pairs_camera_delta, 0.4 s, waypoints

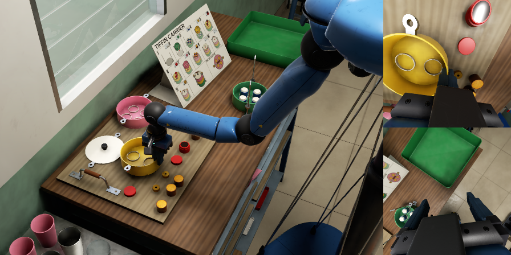R 509 -450 1916, -13 39 91, 95 -21 23, 94. L -119 117 1646, 0 74 68, 90 30 -32, 4. Base. Camera 2122, 0 -73 -68

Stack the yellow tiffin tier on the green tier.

R: position x=+1 y=+0 z=+0 | L: position x=+84 y=-106 z=+39 rotation rx=+0.5 ry=-2.1 rz=-1.8 grip=-4 | base forward=+0 left=+0 turn_left=+0.0
